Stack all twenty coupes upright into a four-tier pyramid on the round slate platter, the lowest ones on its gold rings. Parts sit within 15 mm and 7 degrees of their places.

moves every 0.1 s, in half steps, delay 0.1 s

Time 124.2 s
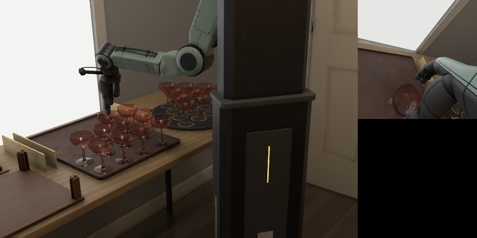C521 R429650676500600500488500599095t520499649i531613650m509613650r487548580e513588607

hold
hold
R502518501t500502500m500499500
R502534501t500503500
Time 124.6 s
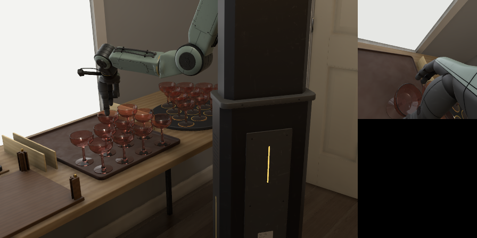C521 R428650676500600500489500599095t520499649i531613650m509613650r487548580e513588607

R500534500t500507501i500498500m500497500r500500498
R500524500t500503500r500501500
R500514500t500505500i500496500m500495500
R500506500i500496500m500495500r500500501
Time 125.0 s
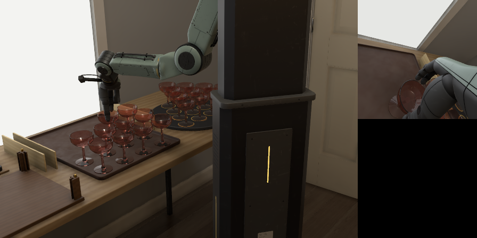C521 R428657676500600500489500599088t520504649i531612650m508611650r487548579e512587608

R500504500t500504500i500496500m500495500
Rt500504500i500496500m500495500
R500502500t500504500i500496500m500495500
R500502500t500499500i500496500m500499500
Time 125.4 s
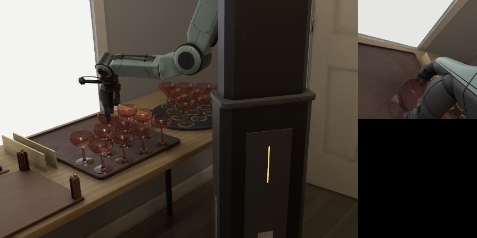C521 R428658676500600500489500599080t520507649i531607650m508606650r487548580e512587608

Rt500501500i500500499m500499500
R501504498t500507500i500499500m500497499r500500498
Rt500513500i500497500m500495499r500500496
Rt500514500i500495501m500494499
Rt500513499i500493500m500492499r500500496
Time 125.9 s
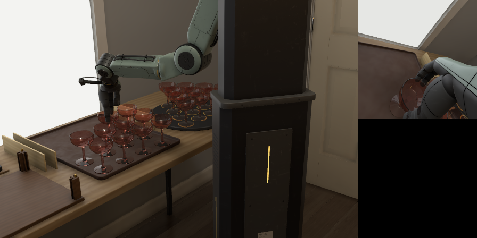C521 R428659676500600500489500599077t520509649i531606650m508604650r487548578e512587608

Rr500500497
R499498502i499493500r500500497
R499490502t501513500i499494500r500500497
R500476500
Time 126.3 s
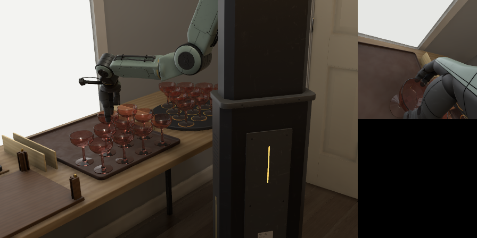C521 R428659676500600500489500599075t520509648i531604650m508604649r487548573e512587608

R502456501r500501497
R502438501
R500418500r500501497
R500406500
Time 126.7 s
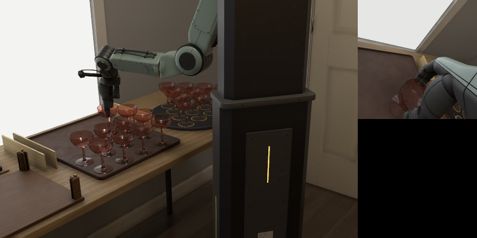C521 R429648676500600500489500599075t520509649i531604650m508604649r487549570e513588607

R506406505r500501498
R518414513498500499500
R534432522
R550450535m500493500r500502499
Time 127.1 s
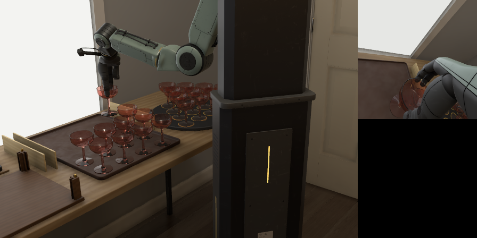C521 R430630678499600500489500599075t520509649i531604650m508604649r487550568e513588608

R567468545
R579482553
R586492556
R585492558
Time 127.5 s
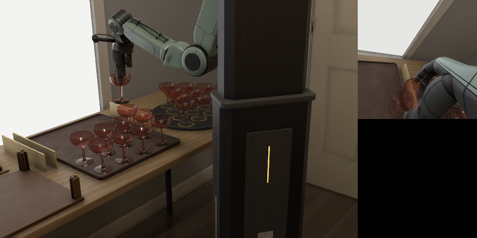C521 R447622689499600499489501599075t520509649i531604650m508604650r487552567e522590610

R585494558
R585494558
R588496557
R588496557
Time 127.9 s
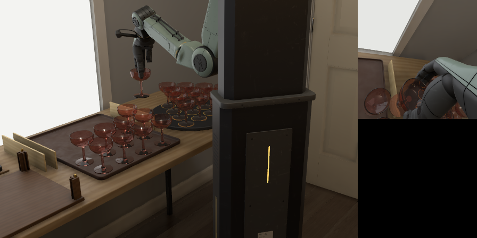C521 R463621700499600499489501599075t520509649i531604650m508604650r487552567e527591611

R587496559
R585494558
R585494558
R585496558
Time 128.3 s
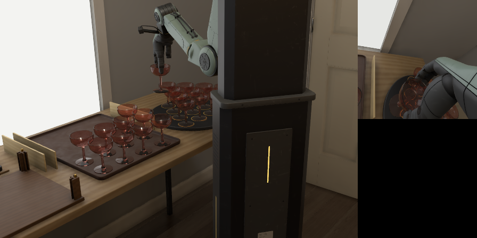C521 R485620715499600499489501599075t520509649i531604650m508604650r487552567e533591615

R588496557
R588494557
R585494558
R585494558
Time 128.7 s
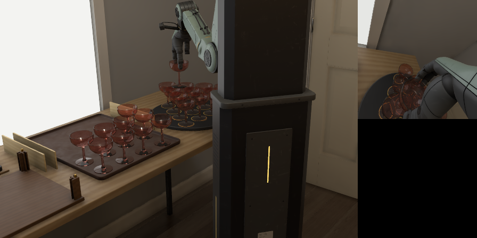C521 R505619728499600499489501599075t520509649i531604650m508604650r487552567e537589622

R586496556
R586496556
R583498554
R575502551
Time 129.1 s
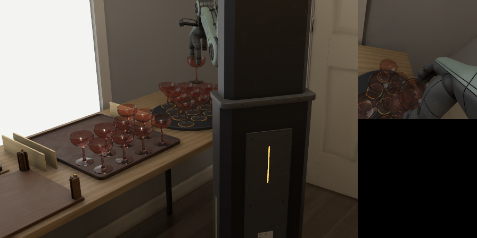C521 R521619739499600499489501599075t520509649i531604650m508604650r487552567e541587629

R563506541
R545508530
R527510517
R512508508
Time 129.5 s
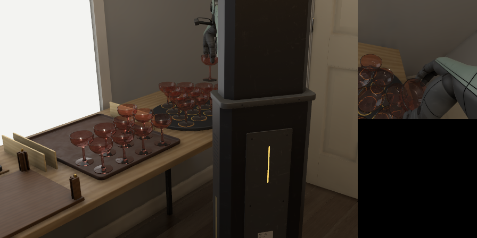C521 R536620748499600499489501599075t520509649i531604650m508604650r487552567e545584636

R504504502
R500500500
hold
hold
R501514498
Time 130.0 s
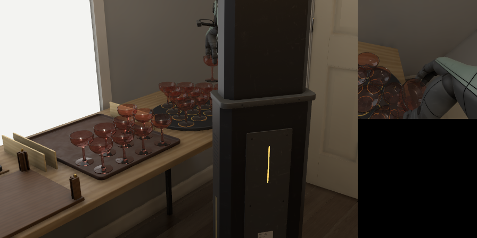C521 R537622750500600500489500599075t520509649i531604650m508604650r487552567e546584637

R501528498
R501532498
R500524500503500499500
R500516500
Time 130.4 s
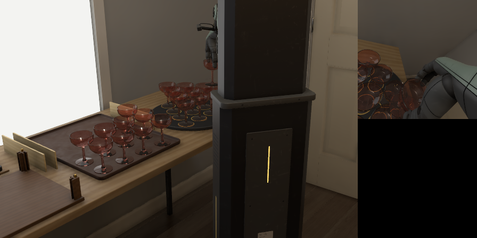C521 R537627749500600499489501599075t520509649i531604650m508604650r487552567e546584635

R500510500
R500504500
hold
R500500500
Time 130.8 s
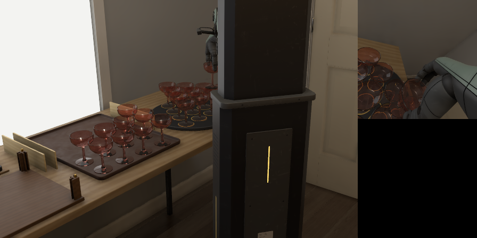C521 R537630750500600501489499599075t520509649i531604650m508604650r487552567e546585635

hold
Rt500510499i500496500m500495499
R500502500t500503500i500499500m500498500
Rt500499500i500501500m500501500
hold
R500500500i500501500m500501500
R500498500t500499500i500501500m500501500
R500496500t500497500i500503500m500503500
R500496500t500493500i500506500m500506500r500498503
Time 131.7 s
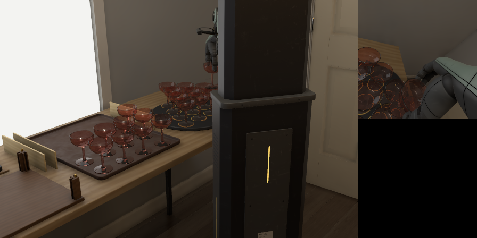C521 R537630750500600500489500599079t520507649i531606650m508605650r487552567e546585635

R500496500i500505500m500505500r500497507
Rt500497500i500502500r500497509
Rr500498508
Rr500499506
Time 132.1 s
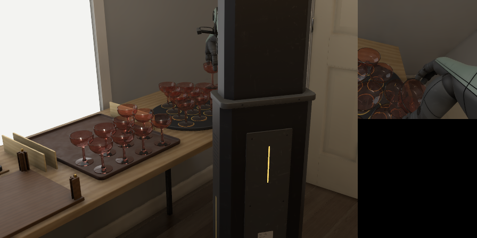C521 R537629750500600501489499599090t520501649i531611650m509611650r487549575e546585635

hold
R500498500
R500486500
R500470500497500501500
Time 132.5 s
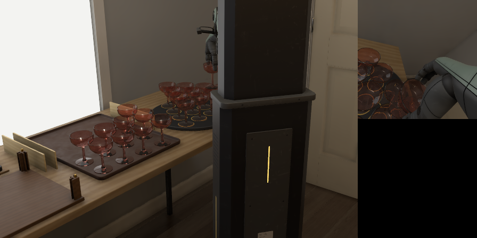C521 R537628750500600501489500599090t520502649i531611650m509611650r487548579e546584635

R496448498
R489432495500500500500t500498500i500501500m500502500
R470434484t500497500i500503500m500503500
R450448470
